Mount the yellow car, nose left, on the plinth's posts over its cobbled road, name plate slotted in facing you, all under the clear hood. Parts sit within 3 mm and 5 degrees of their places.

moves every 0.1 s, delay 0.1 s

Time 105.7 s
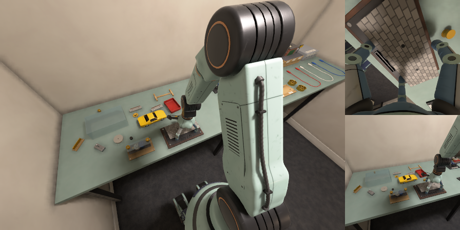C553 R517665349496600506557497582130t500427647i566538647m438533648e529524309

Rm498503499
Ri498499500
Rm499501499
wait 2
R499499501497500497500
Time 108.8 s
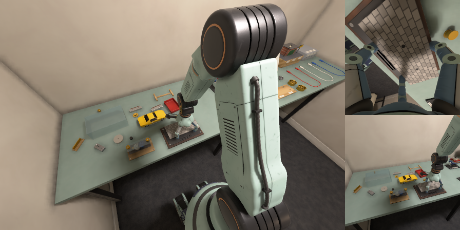C553 R516664350501600500557499582116t500436647i560535647m444531647e528525310

R499498499
R498497498
R497497496500500501500
R496499496
R497500498i492494501m506500501
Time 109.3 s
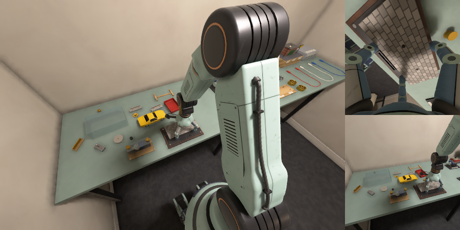C553 R516663349501600500557500582116t500436647i560535647m444531647e528525309

hold
hold
R500501500500501500500i491496502m506497501
R500503499
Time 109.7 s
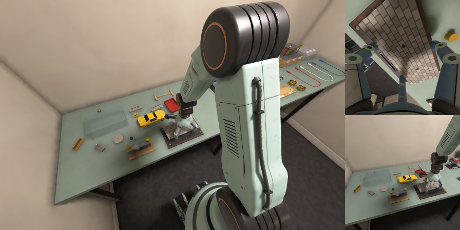C553 R515663348500600500557500582116t500436647i561534646m445532647e528524308

R500504500
R500504500i491495501
R500504500m505499500
R500503500m505500500
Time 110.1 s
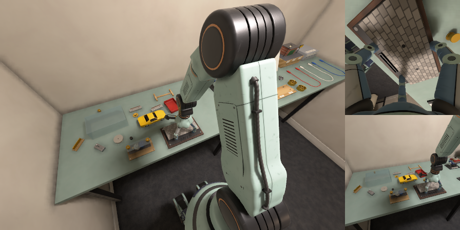C553 R515665348500600500558500582115t500436647i561535647m445530647e527525310

R500502500
Ri492494502
hold
hold
